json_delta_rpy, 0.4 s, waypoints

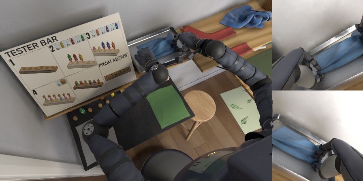R 605 -224 392, 35 15 -93, 94 -3 34, 9, tips 14 38 123, 24 59 125, 6 64 124, -10 41 63, -21 40 57. L 612 -59 391, 33 -17 -93, -94 3 -34, 0, tips 16 -36 123, 16 -58 124, 7 -44 69, -10 -41 63, -21 -39 57. Base. Camera 200 219 1085, 38 -20 -90, -47 -88 0

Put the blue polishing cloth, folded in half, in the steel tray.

{"right": {"position": {"x": 0.3, "y": 0.3, "z": -0.1}, "rotation": {"roll": 0.0, "pitch": 0.0, "yaw": 0.1}, "grip": 0.33, "thumb": {"thumb_x": 1.1, "thumb_y": -16.1, "thumb_z": 1.7}, "index": {"index_x": 0.0, "index_y": 8.1, "index_z": -0.2}, "middle": {"middle_x": -0.1, "middle_y": 4.7, "middle_z": 1.5}, "ring": {"ring_x": 0.0, "ring_y": 0.1, "ring_z": 2.9}, "little": {"little_x": 0.0, "little_y": 0.0, "little_z": 2.0}}, "left": {"position": {"x": -0.1, "y": -0.6, "z": 0.0}, "rotation": {"roll": 0.0, "pitch": 0.1, "yaw": -0.1}, "grip": 0.22, "thumb": {"thumb_x": -1.2, "thumb_y": 15.5, "thumb_z": 2.2}, "index": {"index_x": -1.0, "index_y": -10.0, "index_z": 1.0}, "middle": {"middle_x": -0.5, "middle_y": 0.1, "middle_z": 3.7}, "ring": {"ring_x": 0.0, "ring_y": 0.0, "ring_z": 2.0}, "little": {"little_x": 0.4, "little_y": 0.2, "little_z": 2.1}}, "base": {"forward": -0.3, "left": 0.0, "turn_left": 0.0}}
